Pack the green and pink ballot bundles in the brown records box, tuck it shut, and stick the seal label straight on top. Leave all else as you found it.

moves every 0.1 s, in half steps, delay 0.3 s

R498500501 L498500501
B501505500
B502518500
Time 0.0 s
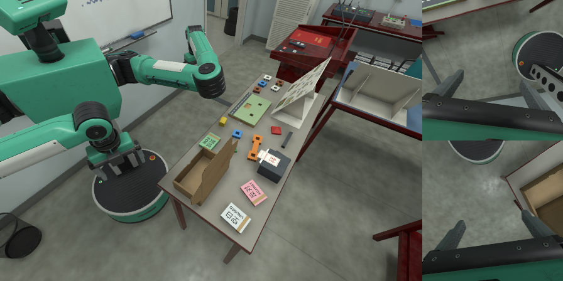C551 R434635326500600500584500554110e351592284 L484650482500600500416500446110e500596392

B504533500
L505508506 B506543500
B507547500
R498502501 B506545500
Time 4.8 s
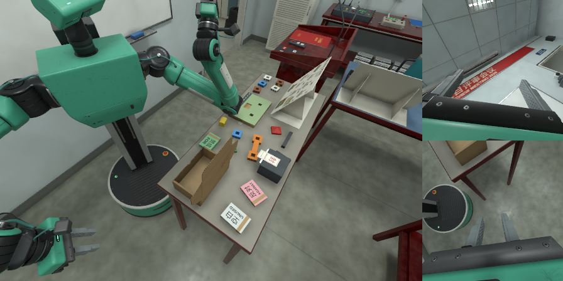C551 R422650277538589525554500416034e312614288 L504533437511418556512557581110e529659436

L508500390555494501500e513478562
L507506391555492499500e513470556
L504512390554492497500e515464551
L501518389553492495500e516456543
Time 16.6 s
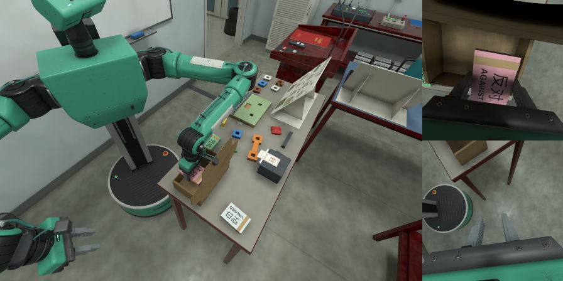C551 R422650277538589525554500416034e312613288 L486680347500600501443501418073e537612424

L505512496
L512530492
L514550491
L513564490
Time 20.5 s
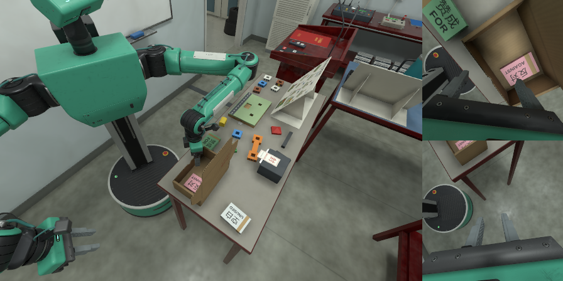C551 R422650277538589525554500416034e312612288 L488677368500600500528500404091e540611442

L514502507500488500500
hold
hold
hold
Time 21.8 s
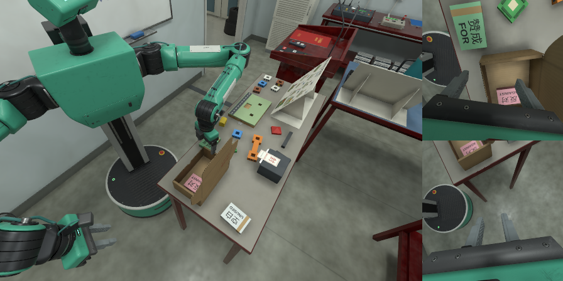C551 R434650281535589529563500422034e321612281 L499677383500600500563500422091e535612466

B495482559
B496485548
B497489535
B498494520
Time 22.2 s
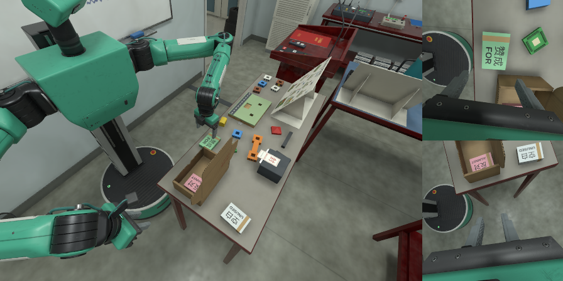C551 R455650292529589535577500437034e344612270 L498677405500600500577500436091e517612493

hold
hold
hold
L505514496
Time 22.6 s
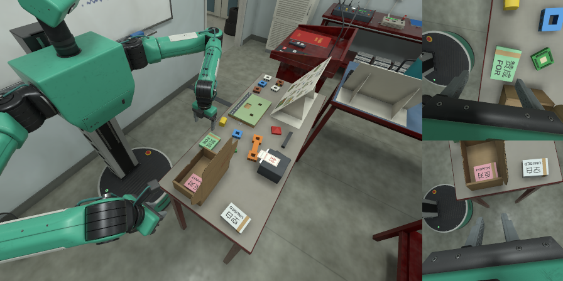C551 R463650298525589538583500444034e358612265 L496677414500600500582500443091e504612506

L511528490
L519546484
L526560479
L526572479
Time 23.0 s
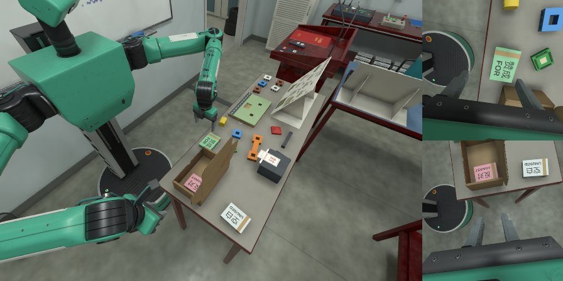C551 R463650298525589538583500444034e358612265 L497679413500600500582500443091e505612506

L522578481500502500500
L513572490e506524480
L504562498e503518488
L500546500
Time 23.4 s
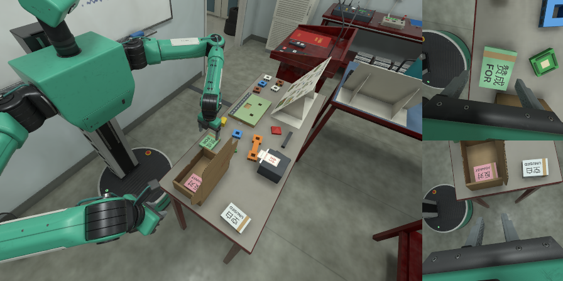C551 R463650298525589538583500444034e358612265 L503693409500600500582500443091e507618500

L498532501
L500516500
hold
hold
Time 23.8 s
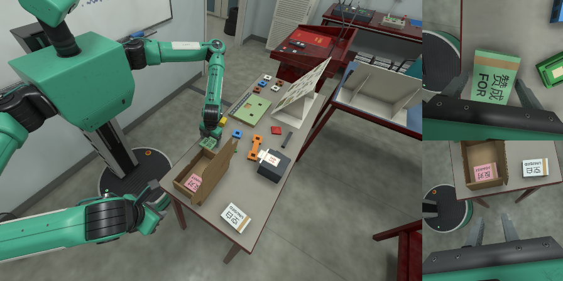C551 R463650298525589538583500444034e358612265 L504706408500600501582501442091e507623496

L498500501499500498460
L498500501499500498460
L499500503500500500460
L499502503500500500460
L498502501500500500490
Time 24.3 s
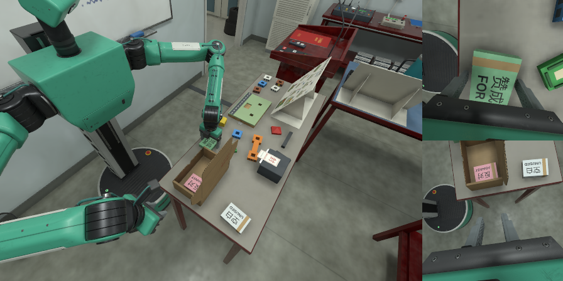C551 R463650298525589538583500444034e358612265 L504707408500600500582500442090e507624496

L498500501500500500490
L498500501500500500490
hold
hold
hold
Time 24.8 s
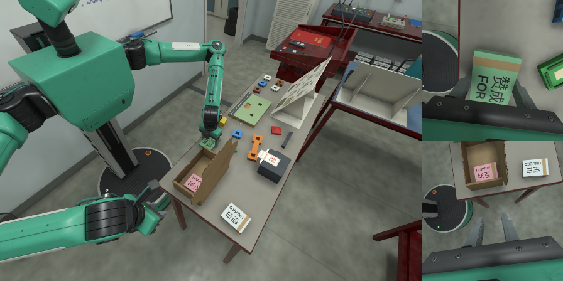C551 R463650298525589538583500444034e358612265 L504707408500600500582500442073e507624496

hold
L498482501
L498460501
L500434500
L498416501500502500500e500460509
L498412501500516500500
L498420496500534500500
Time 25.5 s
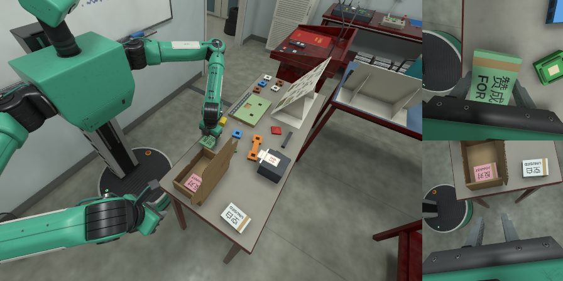C551 R463650298525589538583500444034e358612265 L504701408500600500582500442073e507622497

L496448478501548502500
L494476459501556502500
L493494448500558500500
L493498442499558498500e514492436
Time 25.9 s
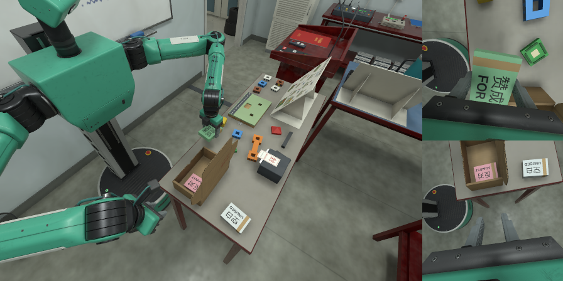C551 R463650298525589538583500444034e358612265 L504682407500600499570499429073e507614500

L492500440499556498500
L491500438500556500500
L492502440500558500500
L494502439500558500500
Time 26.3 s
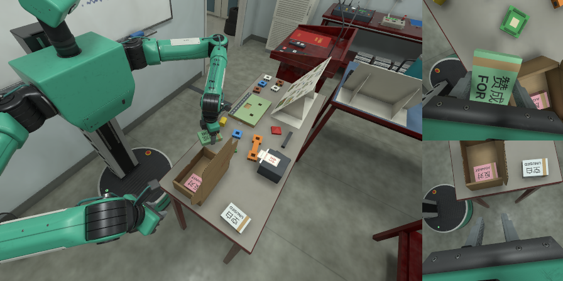C551 R463650298525589538583500444034e358612265 L503681395500600500532500405073e510613488

L492500440500558500500
L492500440497558499500e501500436
L493502442497554499500e500498443
L493500448500550500500e499500445
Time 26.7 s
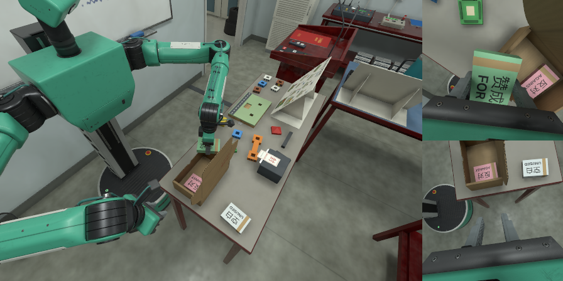C551 R463650298525589538583500444034e358612265 L501681381500600501488501401073e512613474

L493500461500538500500e498500459
L495500476499524498500
L498500490499512498500
L499500498
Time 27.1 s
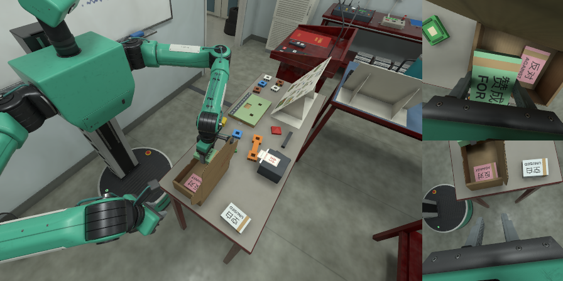C551 R463650298525589538583500444034e358612265 L500681368500600500450500414073e512613461

hold
hold
L508518494
L516538486
L514564487
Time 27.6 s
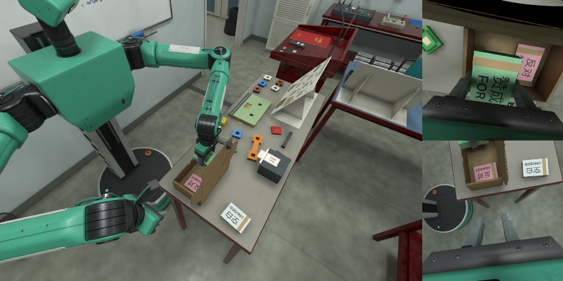C551 R463650298525589538583500444034e358612265 L500681366500600500443500418073e512613457

L509582491
L504580498e496536486
L500564500
L498546501498500501500
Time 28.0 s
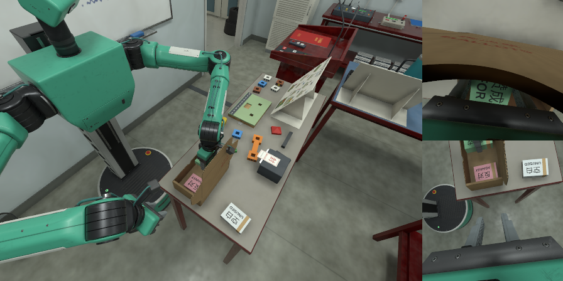C551 R463650298525589538583500444034e358612265 L502689364500600500443500418073e511618454

L498532501
L499516503
L499506503500500500510
L498502501500500500509
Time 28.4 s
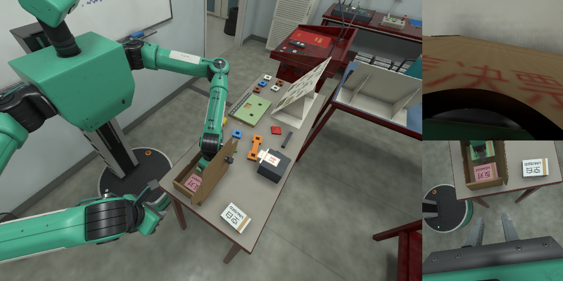C551 R463650298525589538583500444034e358612265 L503704363500600500443500418073e510625453

L498502501
hold
hold
hold
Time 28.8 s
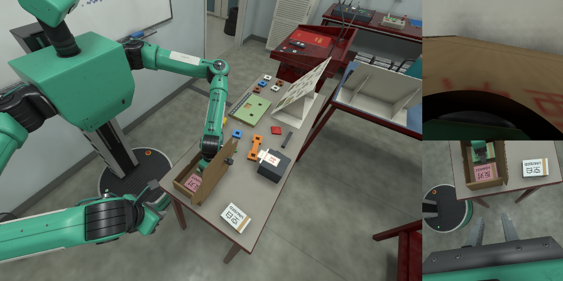C551 R463650298525589538583500444034e358612265 L503706363500600500443500418082e510626452

hold
R512502508 L499480503
R529506515 L499456503
R547508525 L500432500e504462505
R559510528 L499414503500502500492e504454505
R564512530e538502511 L494402516499514498500e507450523
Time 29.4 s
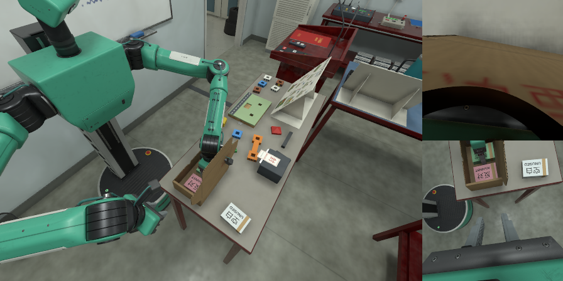C551 R464650298525589538583500444034e359612265 L503704363500600500443500418082e510625453

R562512529e562502520 L492404530496526497487e504450542
R548506522 L488410545493542494500e505456562
R532504516 L484418556490554493486e502460574
R513504509499502498500 L482422561490558493500
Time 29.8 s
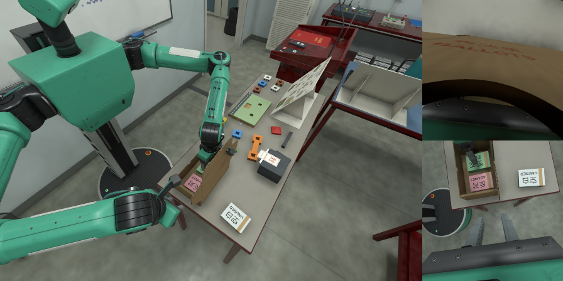C551 R477652304526589538583500444034e371612268 L503686364501600499439500420074e512616456

L486424560491560495487
R497500499 L500434548491560495500
L518448534489560496500
L542462518488560499500
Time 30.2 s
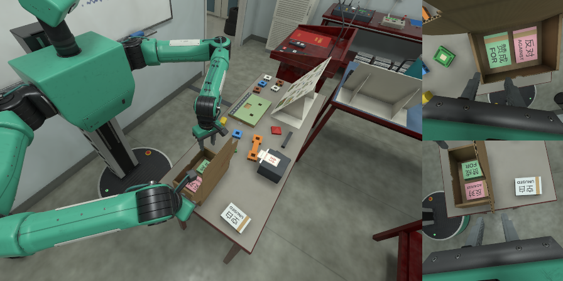C551 R485653307525589538582500443034e379612271 L500667376504600491414499449047e512607472

L562476504489560501500
L580490491490560502500e500510504
L591498482488560503500e503510488
L590500480487558501500
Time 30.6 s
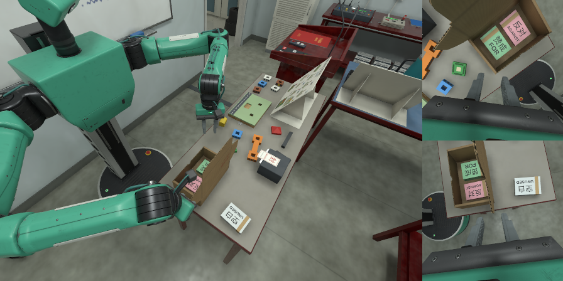C551 R485653307526589537582500443034e379612271 L504654383500598482400499493034e510605486

L585500483489552501500
L565500487491540500500
L540502492493526499500
L518502496497512499500
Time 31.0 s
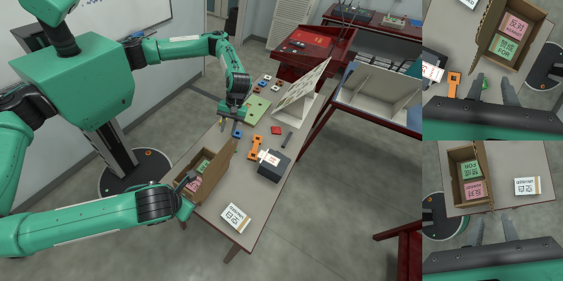C551 R485653307526589537582500443034e379612271 L523653380488596476407498538034e511608484

hold
hold
hold
R502516508 L494516496
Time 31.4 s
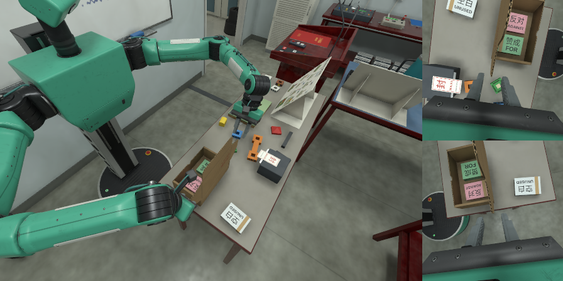C551 R485653307526589537582500443034e379612271 L534653378482595475418499557034e511610479

R506532517 L491532491
R510542522 L490544489
R512542521 L488546488
R508538518 L489542490e501510493
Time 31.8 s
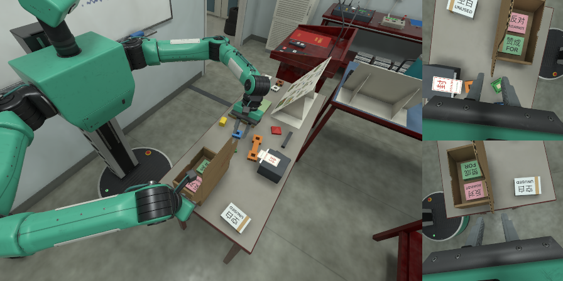C551 R485654308526589537582500443034e379613271 L533654378482595474418500557034e512611479

R506532513e506508504 L492532493e501506493
R503518507e506508504 L494516496
L497506499
L498502501
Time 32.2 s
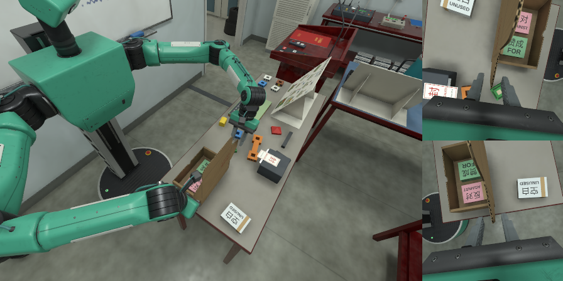C551 R488663312526589537582500443034e382617272 L531664375482595475418500557034e512614477

hold
R498500501500500500466 L498500501500500500466
hold
hold
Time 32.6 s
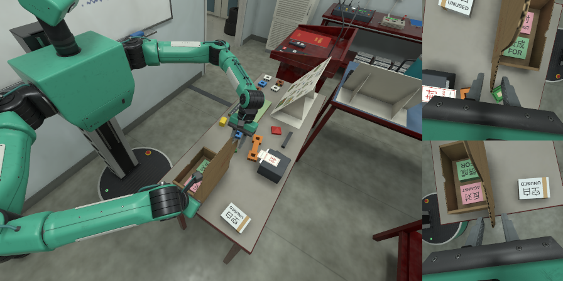C551 R488666313526589537582500443034e383618273 L531666374482595475418500557034e512614477

hold
hold
hold
hold
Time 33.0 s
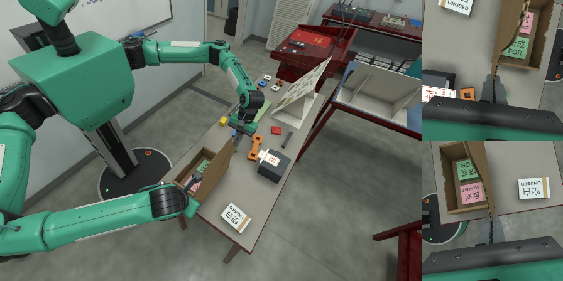C551 R488666313526589537582500443002e383618273 L531666374482595475418500557002e512614477

hold
L496500502
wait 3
R495502503500506500505 L496500502500494500505
R494502505500512500500 L495500503500488500500
R492502506500516500500 L491500504500482500500
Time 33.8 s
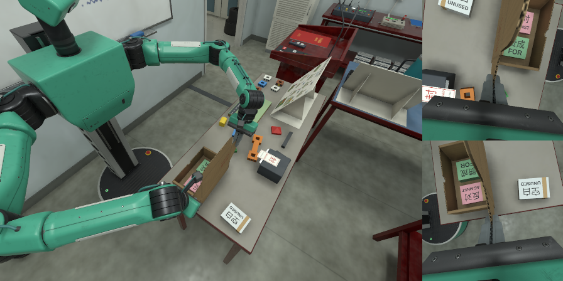C551 R488666313526589537582500443002e383618273 L531666375482595475417500556002e512614477

R490502507500520500500 L489500505500478500500
R489502510500528500500 L487500506500472500500
R488502512500534500500 L487500506500468500500
R489502514501536502500 L485500505500466500500
